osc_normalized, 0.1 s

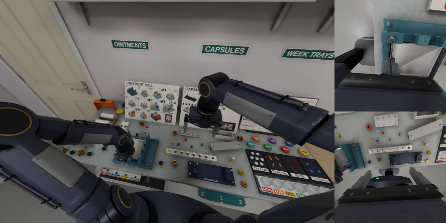R 371 -66 301, 0 0 -100, 0 -100 0, 110. L 305 284 51, 0 0 -100, 100 0 0, 2. Base. Camera 53 16 706, 71 13 -69, 18 -98 0

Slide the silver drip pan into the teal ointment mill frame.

[0.000, 0.000, 0.000, 0.000, 0.000, 0.000, -1.00, 0.000, 0.001, -0.014, 0.000, 0.000, 0.000, 1.00, 0.000, 0.000, 0.000]
